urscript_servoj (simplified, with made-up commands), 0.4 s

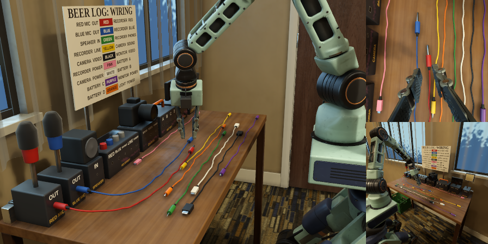R joints -37 24 -27 113 -14 44 95, 483 15 87, 10 -33 -94, -96 -29 0, 25. Torso joints 280. Base. Camera 87 1077 480, 35 -89 -30, -93 -35 -3
servoj([-0.6412, 0.4229, -0.4713, 1.9782, -0.2370, 0.7601, 1.6549])
rq_move(209)
set_torso([0.280])
set_base([0.000, 0.000, 0.0000])

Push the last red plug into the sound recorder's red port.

servoj([-0.6244, 0.4259, -0.4843, 1.9857, -0.2333, 0.7623, 1.6580])
